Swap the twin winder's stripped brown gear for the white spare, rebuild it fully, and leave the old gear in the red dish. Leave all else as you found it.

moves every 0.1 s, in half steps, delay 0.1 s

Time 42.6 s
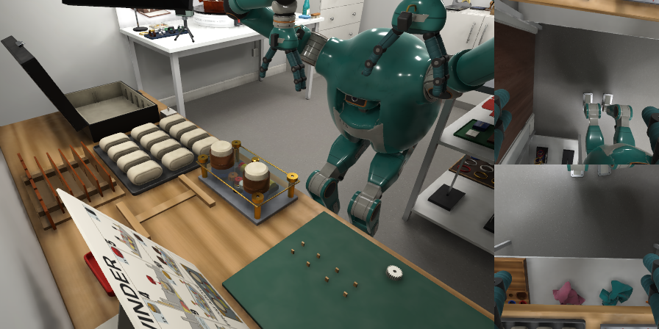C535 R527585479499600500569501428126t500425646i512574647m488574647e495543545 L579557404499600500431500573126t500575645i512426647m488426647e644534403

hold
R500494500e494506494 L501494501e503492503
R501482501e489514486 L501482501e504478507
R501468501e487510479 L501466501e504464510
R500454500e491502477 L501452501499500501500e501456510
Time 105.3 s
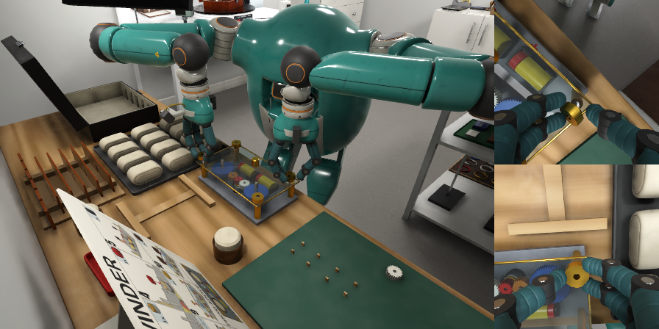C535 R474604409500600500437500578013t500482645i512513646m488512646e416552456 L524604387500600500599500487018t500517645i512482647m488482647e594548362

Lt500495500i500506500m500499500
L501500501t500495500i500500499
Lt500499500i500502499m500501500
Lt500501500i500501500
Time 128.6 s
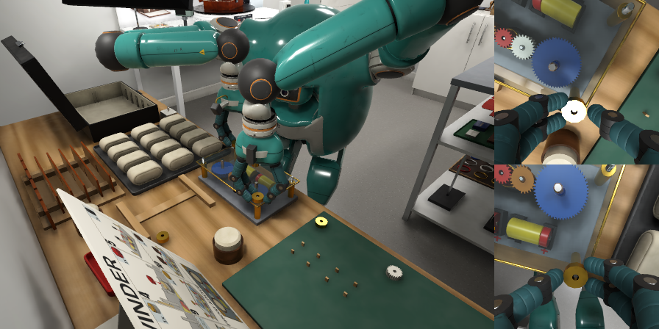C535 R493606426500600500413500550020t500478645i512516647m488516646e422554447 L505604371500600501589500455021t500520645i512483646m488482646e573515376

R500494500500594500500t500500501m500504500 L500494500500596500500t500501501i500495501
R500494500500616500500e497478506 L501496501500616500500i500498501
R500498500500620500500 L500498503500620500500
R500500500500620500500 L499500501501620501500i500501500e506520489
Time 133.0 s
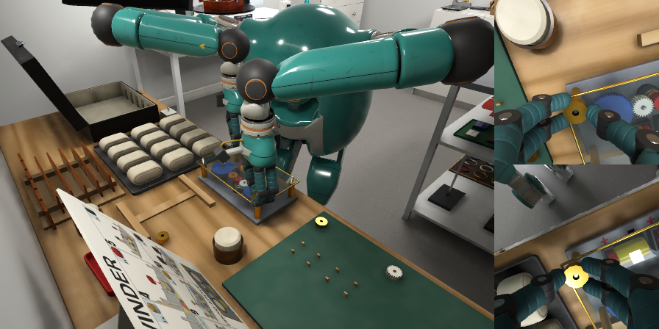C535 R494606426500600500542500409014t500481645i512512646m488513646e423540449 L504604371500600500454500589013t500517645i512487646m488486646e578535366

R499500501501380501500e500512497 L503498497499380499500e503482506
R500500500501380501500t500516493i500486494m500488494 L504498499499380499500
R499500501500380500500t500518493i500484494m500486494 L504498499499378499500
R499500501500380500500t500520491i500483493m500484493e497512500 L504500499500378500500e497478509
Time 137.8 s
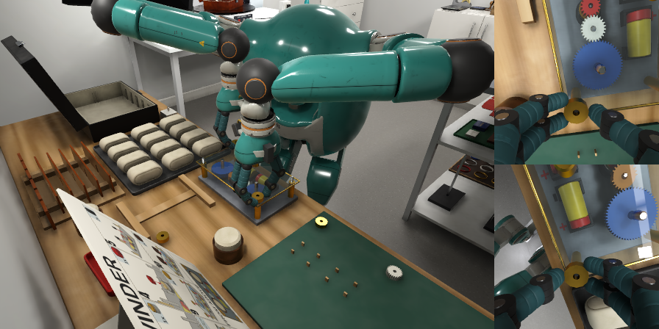C535 R493606426500600500410500457019t500480646i512515647m488515647e424534451 L505604371500600500588500547019t500520646i512484647m488485647e579541364

R500500500500452500500t500507498i500496499m500497499 L500500500500450500500t500483493i500511495m500511495e500488503
R500500500500406500500t500515494i500489497m500492496 L500500500500406500500t500480492i500513494m500514494
R500502500500384500500t500518493i500487496m500490495e497514497 L500500500499384499500t500485494i500510496m500511495
R501500499499380499500 L500498500499380499500t500486495m500511496
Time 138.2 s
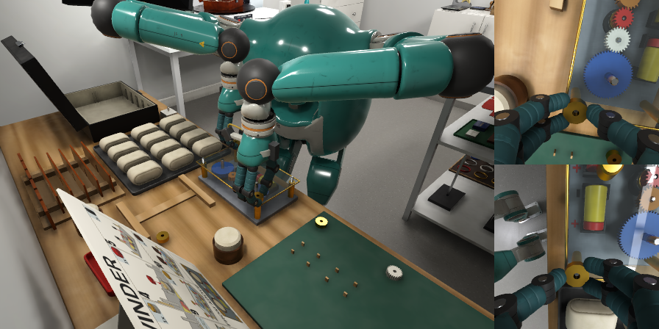C535 R493606426500600500439500421014t500482645i512514646m488513646e424535450 L505604371500600500558500581014t500517645i512485646m488486646e579540364

R501498499500380500500i500488496m500490496 L500498500499380499500t500485494i500510496e497480506
R501500499500380500500t500517492i500486495m500489495 L501498499500380500500
R500500500500380500500t500519492m500488495e496514499 L501498499499380501500
R500500500500380500500t500521490i500484493m500486494 L501498499499380499500
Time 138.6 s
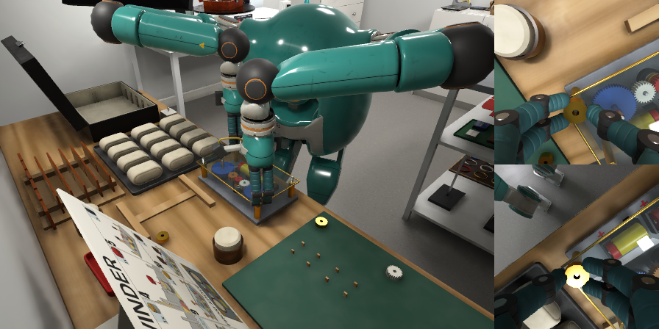C535 R493606426500600500522500402013t500483645i512514646m488512646e423539450 L504604371500600501474499597015t500517645i512485646m488486646e578536365

R500500500500380500500e499512499 L501498499499378499500t500483493i500512496m500513495e493480507
R500500500500380500500 L501498499499380499500t500481492i500514495m500514494
R501498501500380500500 L501498499499380499500t500480491i500514494m500515493
R503500500500380500500e500512497 L503498497500380500500m500515494e497484506
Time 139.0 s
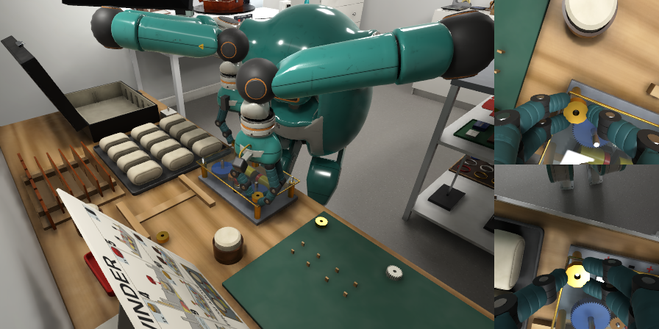C535 R493606426500600500590500455013t500483645i512514646m488513646e423542449 L504604371500600500409500541014t500517645i512486646m488487646e578533366

R501500501500380500500 L504498499499380499500
R501498501500380500500 L503498500499378499500
R501500501500380500500 L503498500499378499500e496476510
R501500501500380500500 L503498500499380499500
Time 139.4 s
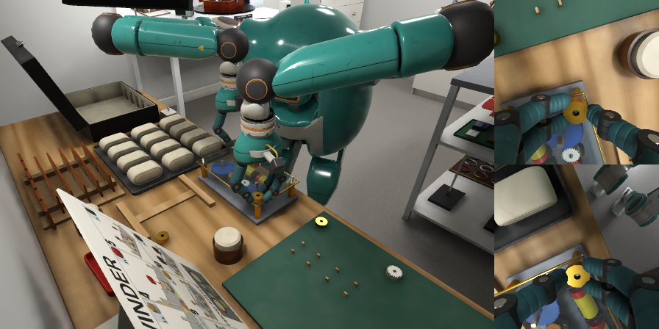C535 R493606426501600500591499541013t500483645i512514646m488512646e422545449 L504604371500600500411500455014t500517645i512486645m488487646e577530368

R500500503499380501500e500510497 L503498500499380499500
R500500503499380501500 L503498500500380500500
R500498503500380500500 L503498500499380499500
R499500501501380501500e500510497 L503498500499380499500e492474514
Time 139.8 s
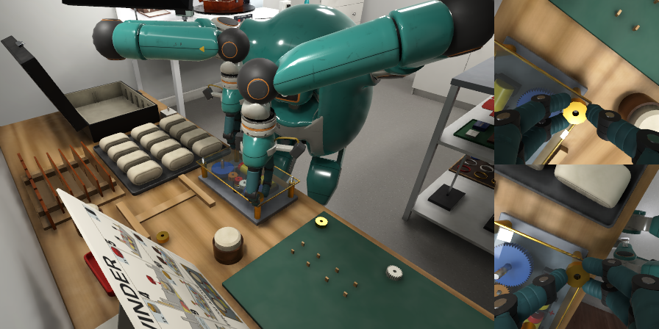C535 R494606426500600499526500596013t500483645i512514646m488512646e422548448 L504604371499600500479500402014t500517645i512486645m488486646e576525370

R499500501500380500500 L501498499499380499500
R499498501500380500500t500515494i500487495m500489496 L501498499500380500500t500485494i500510497m500512495
R499500501500380500500t500505499i500496499m500496499e499514499 L501498499500378500500t500495498i500503499m500504498
R499500501500388500500t500499500i500501500m500501500 L501498499499386499500t500501500i500499500m500499500
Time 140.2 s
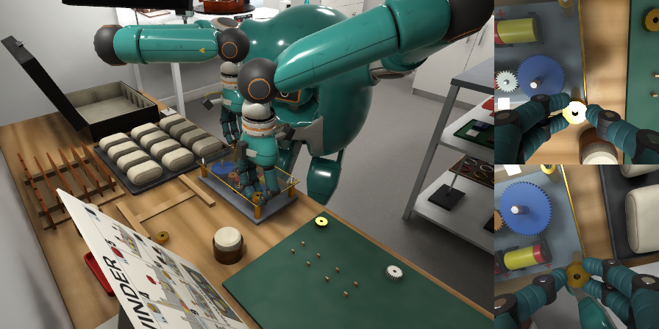C535 R494606426500600500442500581013t500483645i512514646m488512646e422551447 L504604371500600500562501422014t500517645i512485646m488486646e575520372

R499500501500428500500t500498500i500502500m500502500 L501498499499428499500t500503500i500499499m500499500
R497500500500472500500t500498499i500503500m500504500 L500498497500474500500t500504500i500498499m500498500
R500500500t500497499i500504500m500505500 Lt500504500i500498500m500497500
R500500500500510500500t500496499i500506500m500507500 L501500499500508500500t500502500i500499500
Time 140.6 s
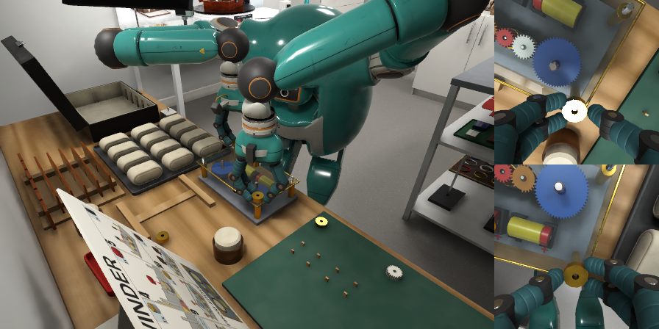C535 R493606426500600500413500549019t500479646i512516646m488515646e422553447 L504604371500600500589500455021t500520645i512482646m488483647e574517374

R500496500500550500500 L500496500500550500500e503504497
R500492500500594500500t500499500 L499494501500594500500i500500499
R501494499500616500500e499478504 L500496500500616500500
R501498499500620500500 L501500501500620500500i500499500m500498500
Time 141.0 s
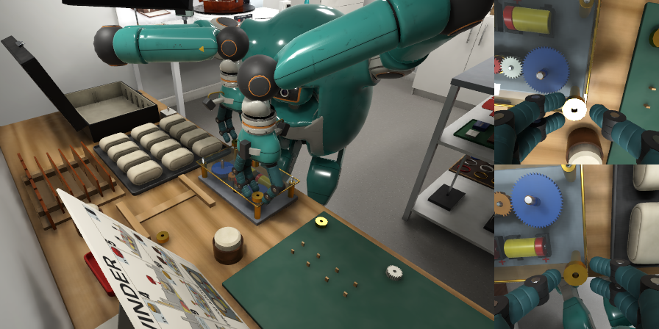C535 R494605426500600500444500583028t500476645i512521646m488521646e422551448 L504603371500600500560500420023t500522645i512481646m488481647e574518373

R500500500500620500500 L500500503501622501500t500501500i500498501
R500500500501620501500e501482501 L499500501503620500500m500498500e506520489
R500500500501620501500 L500500500500620500500i500498501
R500500500500620500500 L499500501500622500500m500499500
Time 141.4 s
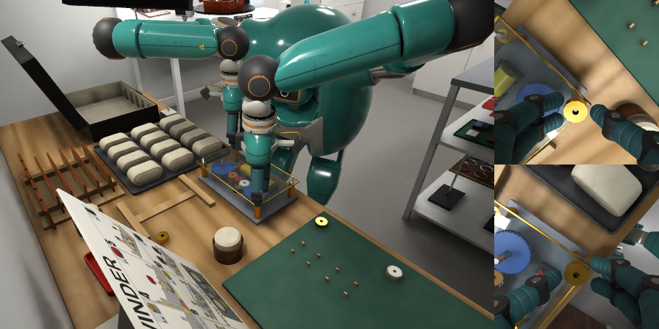C535 R494605426500600500529500596028t500477645i512521646m488521646e422547448 L505603371500600500476500403026t500522645i512480646m488479647e576524370

R500500500500620500500 L500502500500620500500
R500500500500620500500e501480504 L497500500501620501500e504516493
R500500500500620500500 L499500501501620501500
R500498500500620500500 L500500500500620500500
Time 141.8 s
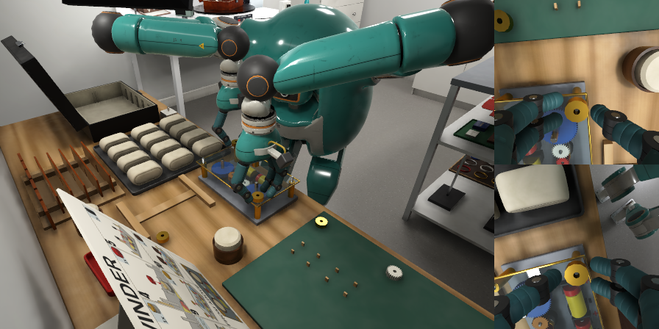C535 R494605426500600500593500538028t500477645i512521646m488521646e422544449 L504603371500600500409500458027t500522645i512479647m488479647e577528368

R500500500500620500500 L500500500500620500500
R500500500500620500500e503482503 L500500500501620501500e506514494
R500500500500620500500 L500500500501620501500
R500500500500620500500 L500500503500620500500
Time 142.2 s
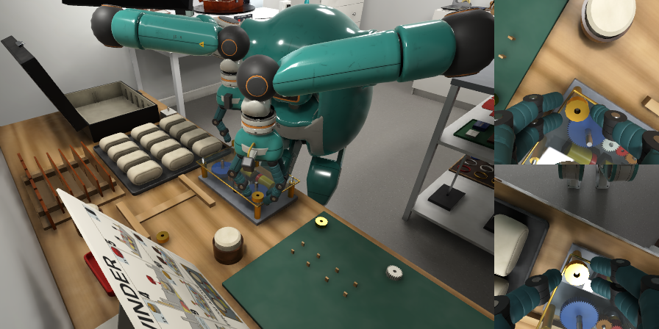C535 R493605426500600500588500452028t500477645i512521646m488521646e423541449 L504603371500600500410500544027t500522645i512479647m488478647e578532367

R500500500501620499500e503484503 L499500501500620500500e501516496
R500500500500620500500 L500500500501620501500
R500500500500620500500 L500500500501620501500
R500500500500618500500e504482504 L500502500500620500500e501512496
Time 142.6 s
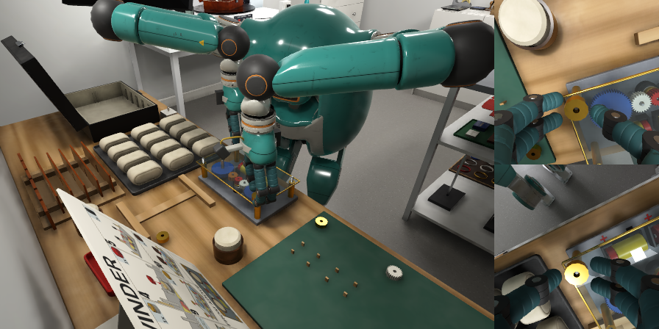C535 R494605426500600500518500402028t500477645i512521646m488521646e423537450 L504603371500600500477500597027t500522645i512479647m488478647e578536365

R499502499500620500500 L499502501500620500500
R500504500500620500500t500503500i500496500m500497500 L500504500500620500500t500497501i500504500m500505500
R500504500500620500500m500496500 L500506500501620501500t500496501i500505500e501516496
R501504499500612500500t500504500i500496500 L500504500501612501500i500505500m500505500
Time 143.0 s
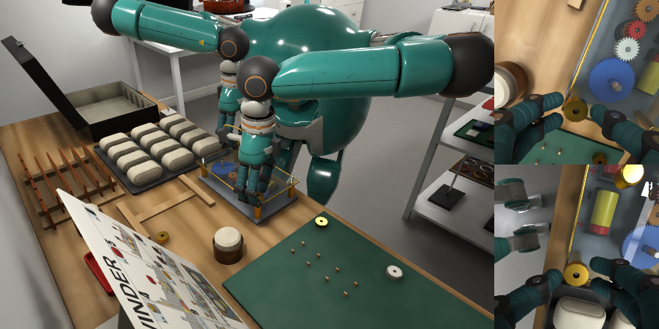C535 R493605426500600500436500423025t500478645i512520646m488520646e424534451 L504603371500600500561500580024t500521645i512480647m488480647e579539364

R500502500500572500500t500504500i500496500m500496500 L500502500500572500500t500495500i500505500m500506500
Rt500499500i500496500m500496500 Lt500499500i500505500m500506500
R500500500500504500500i500496500 L500500500500504500500i500505500m500501500
Ri500496500m500496500 Lt500493498i500503499m500504499
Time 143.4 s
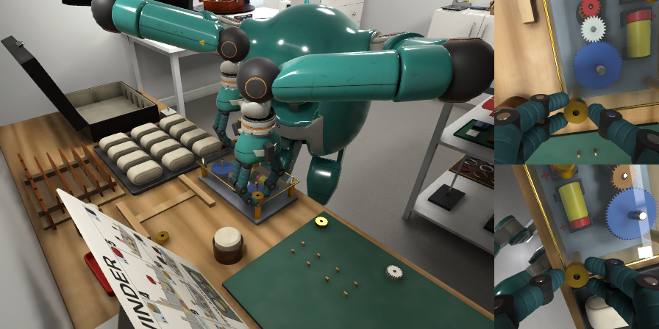C535 R493606426500600500410500457019t500479645i512515646m488516646e425533451 L504604371500600500588500547018t500520646i512485647m488485647e579541364

Ri500496500m500501500 Lt500484494i500508496m500509496
Ri500501500m500501500 Lt500477490i500514494m500516493
Rt500507498i500495498m500495498 Lt500477489i500516493m500517492
Rt500515495i500489495m500488496 Lm500518492
Rt500520492i500484493m500483494
R500500500500492500500t500515494i500487495m500487495 L499500499500492500500t500481492i500513495m500515494
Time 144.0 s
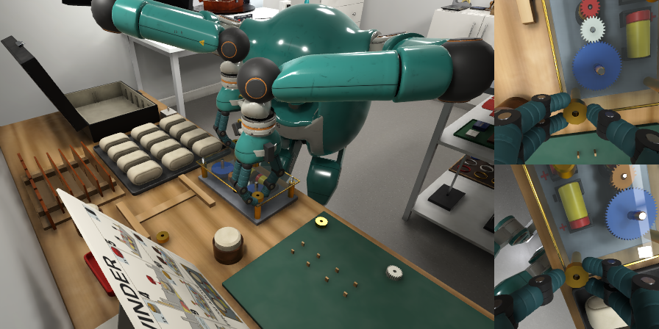C535 R493606426500600500410500457016t500481644i512513646m488515646e425533451 L505604371500600500588500547015t500517646i512486646m488485647e579541364

R500500500500450500500t500516494i500486495m500487495e499498501 L499500499500452500500t500484493i500510496m500513495
R500500500500406500500m500487495 L500500497499406499500t500483493i500511496m500514495e499484504
R500500500500386500500t500516493 L501500499499384499500t500481492i500512495m500516494
R500500500500382500500t500517493i500486494m500486495 L501500499500380500500t500479490i500514494m500518493
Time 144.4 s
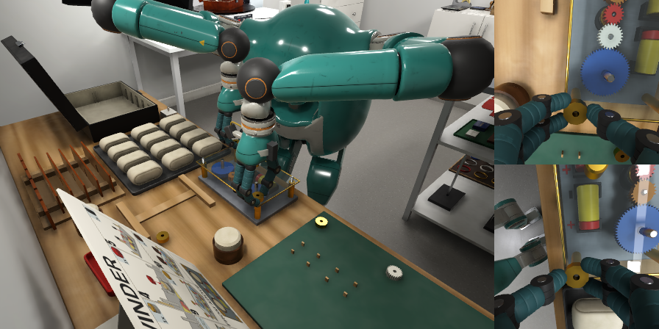C535 R494606426500600500430500429014t500482644i512512646m488513646e424533451 L504604371500600500567500574015t500517646i512486646m488485647e578540364

R500500500500380500500t500518492i500485493m500485494e496514499 L501500499500380500500t500478490e500484503
R500500500500378500500 L501500499499380499500m500518492
R500500500500380500500 L501500499499380499500i500514494
R500500500500380500500e496514499 L501500499500380500500e499486504
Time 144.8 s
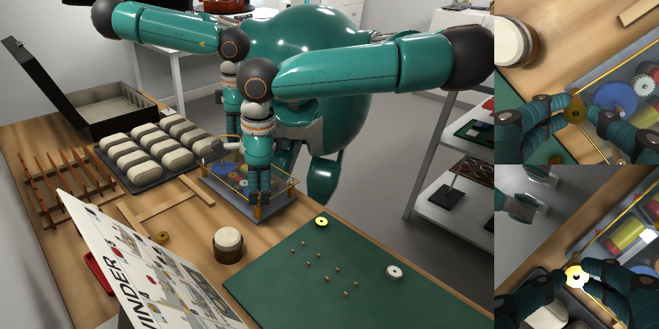C535 R494606426500600500511500401013t500482644i512512646m488513646e424537450 L504604371500600500485500599014t500517645i512487646m488485647e578537365

R500500500500380500500 L504500499500378500500
R500500500500380500500 L503498500499378499500
R500500500500380500500e497514497 L503498500500380497500e496480507
R500500500500380500500 L503500500500380500500
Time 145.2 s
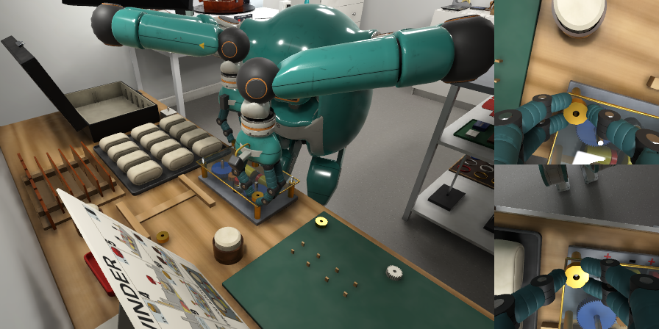C535 R494606426500600500584500445013t500482644i512512646m488513646e423541449 L504604371500600500414500550014t500517646i512487646m488485647e578534366

R500500500500380500500 L503500500500380500500
R500500500500380500500e499512499 L503498500499380499500e499482507
R500500500500380500500 L501498501499380499500
R500500500500380500500 L501500501500380500500e494474511
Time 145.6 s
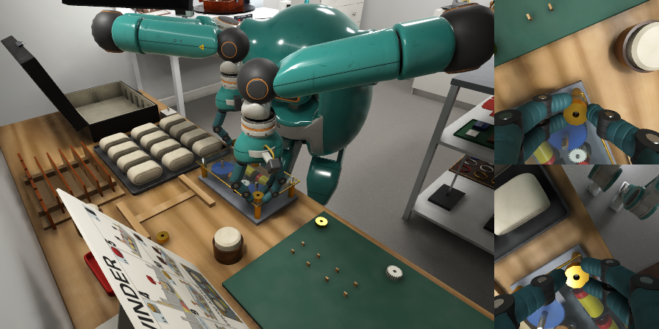C535 R494606426500600500591500540013t500482644i512512646m488513646e422544449 L504604371500600500411500455014t500517645i512487646m488485647e577529368

R500500500500380500500 L501500501500380500500
R500500500500380500500e496512499 L500500500499380499500
R500500500500380500500 L500500500499380499500
R500500500500380500500 L500498500500380500500
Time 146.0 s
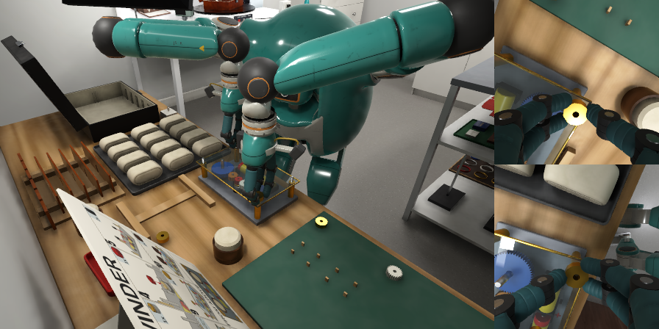C535 R494606426500600500537500593013t500482644i512512646m488513646e422547448 L505604371500600500468500405014t500517645i512487646m488485647e576525370

R500500500499380499500e501512499 L501498499500380500500
R500500500499380499500 L500498497500380500500
R500500500500380500500 L500500497499380499500
R500500500500388500500e500510497 L500500497499388499500e489474517
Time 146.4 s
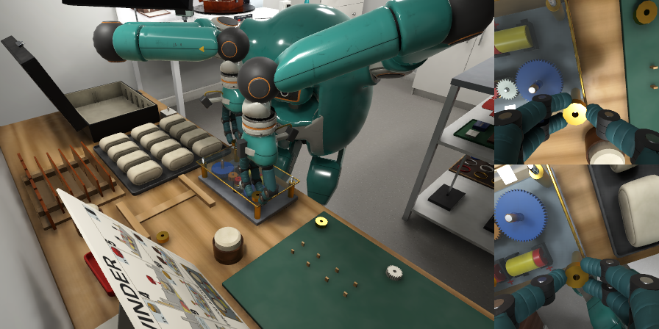C535 R494605426500600500451500587013t500482644i512512646m488513646e422550448 L505604371500600500553500415014t500516645i512487646m488484647e575521372

R500496500500430500500 L500494497499428501500m500520491
R499492501500474500500 L500490497499472501500
R500492500
R500496500500500500500
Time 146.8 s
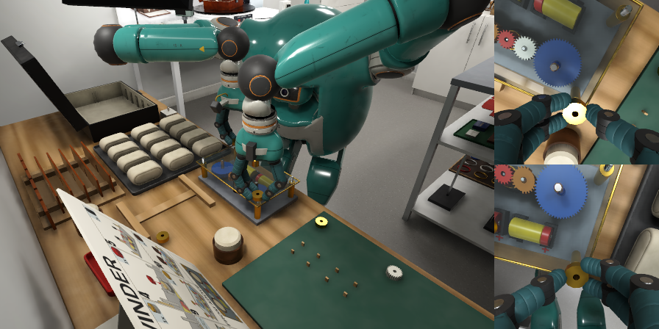C535 R494605426500600500413500550013t500482644i512512646m488513646e422551448 L505603372500600500589500455014t500516645i512487646m488484647e574517374

L500498497
hold
R501498499 L500496497
R506480494500506500500 L500486494
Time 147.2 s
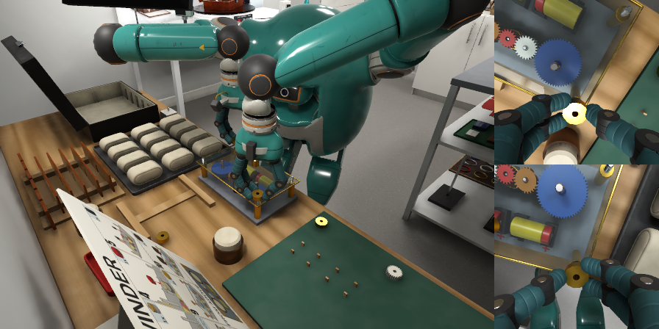C535 R494604426500600500413500550013t500482644i512512646m488513646e422550448 L504603372500600500589500455014t500516645i512487646m488484647e574517374

R514464483500518500500 L503476489500510500500
R535466459500544500500 L508478477500552500500
R555478436500568500500 L513486465500594500500t500485494i500509497m500516494
R566490422500576500500 L515494450500612500500i500510497
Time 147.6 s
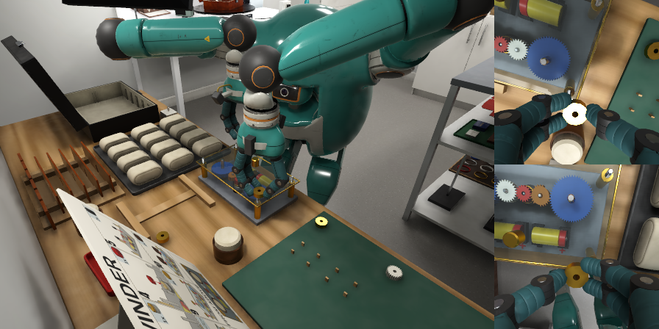C535 R499598420500600500427500569013t500482644i512512646m488513646e426547444 L506598368500600500575500434014t500516645i512487646m488484647e576517374

R569496419500576500500e576482440 L518496442500616500500t500481491i500512495m500518492
R570500418500578500500e576486446 L519498440500616500500t500479490i500514494m500520491
R570500418500578500500e579488451 L519498440500616500500e524550476
R569502419500578500500e582490457 L518500439500616500500e524580467
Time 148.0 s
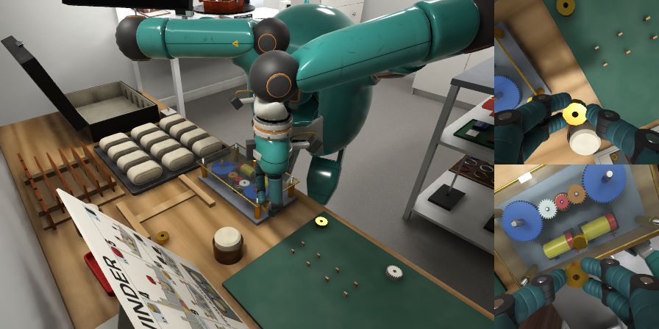C535 R514598402500600501477499597013t500482644i512512646m488513646e442544430 L510597356500600500500500400014t500516645i512487646m488484647e581524369

R567500418497576500500 L519500438500616500500e521594467
R565516423497576500500 L521504436500614500500e511576477
R560534430499574499500 L519504438500610500500e504540490
R542556449500574500500 L518510442500610500500e501520496
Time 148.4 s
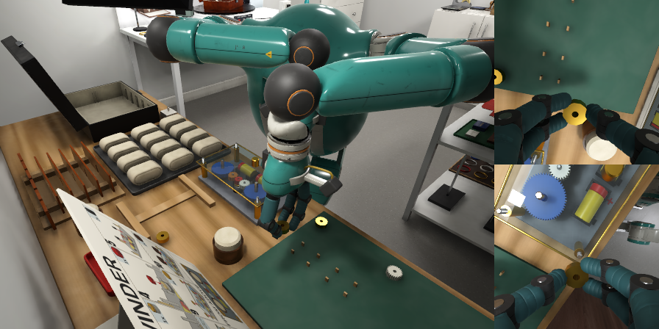C535 R528600385500600500533500595013t500482644i512512646m488513646e460542422 L514598342500600500426500433014t500516645i512487646m488484647e585541363

R521572473499574501500 L517518446500610500500
R506576491499564501500 L514532455500612500500
R500566497499542499500 L510546467500616500500
R499548499499522499500 L506550480499620501500
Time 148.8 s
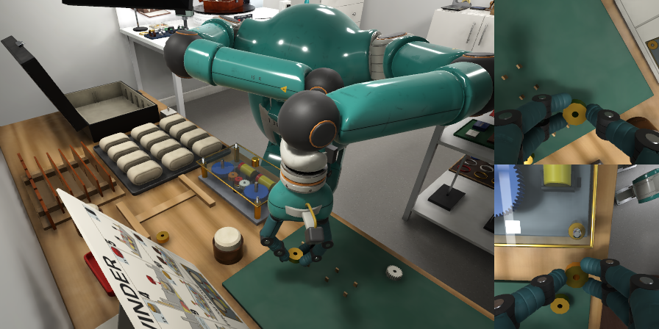C535 R532615380499600500573500568013t500482644i512512646m488513646e469549418 L518603331501600501400501508014t500516645i512487646m488484647e585546362

R500534500 L501548493501622501500
R500520500500502500500 L500542500501602501500
R500510500 L500534503500556500500
L501526501499518501500
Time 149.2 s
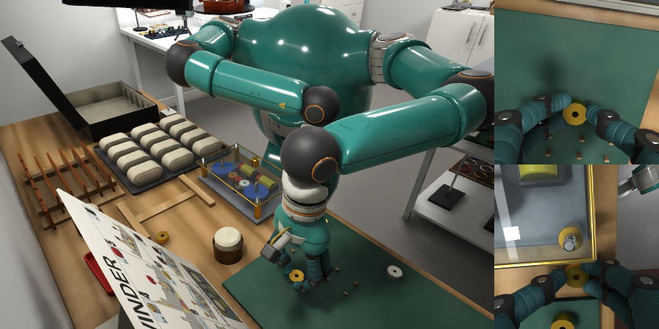C535 R532621379500600500578500563013t500482644i512512646m488513646e469554418 L518613329500600501434500575014t500516645i512487646m488484647e585553362

L500522500t500483493i500510496m500517493
L501518499t500485494i500509497m500516494
hold
L500504500t500484493
